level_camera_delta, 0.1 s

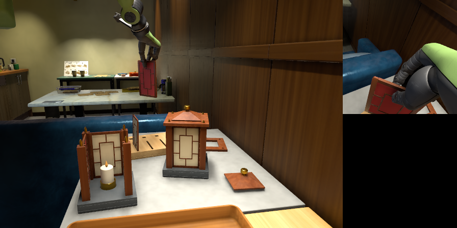R -101 42 987, -16 97 20, 67 -5 74, 0, tips 14 39 124, 24 54 125, 6 55 125, -10 43 56. Base. Camera 402, 0 25 97, 100 0 0

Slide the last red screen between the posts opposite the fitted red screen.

R500500501500500500499t501515495i498492497m499493497r500500500 B500500493
